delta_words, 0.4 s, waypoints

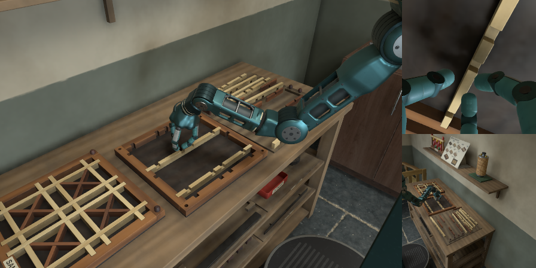R -79 683 852, -21 98 -3, 58 10 -81, 23, tips 0 -27 152, 14 8 152, -14 8 153. Base. Camera 745, 0 60 80, 100 0 0

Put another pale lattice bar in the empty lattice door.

R up 10 away 60 tipnear 1 cw 37 tipleft 13 open 1t500500500i500500500m500500500 B500500500
